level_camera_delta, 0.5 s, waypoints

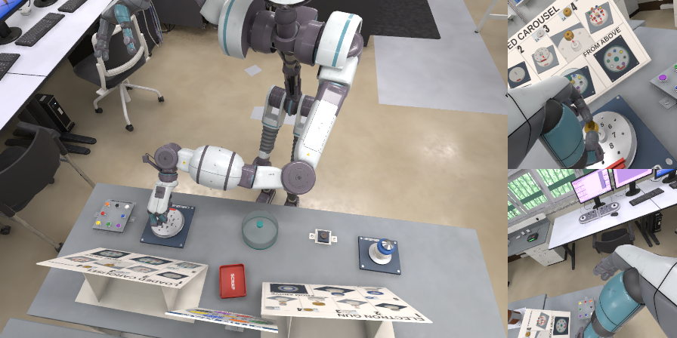R -409 510 798, -10 64 -76, -86 33 39, 119, tips 21 -14 152, 30 130 154, 6 130 155. L -353 1034 533, -1 100 -6, 22 6 97, 7, tips 26 -39 133, 27 -77 134, 9 -56 79. Camera 1104, -2 81 59, 100 2 0

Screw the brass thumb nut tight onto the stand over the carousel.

R500500500500500500500t500500500m500500500 L500507499500500500493t501490496i502509496m500500500
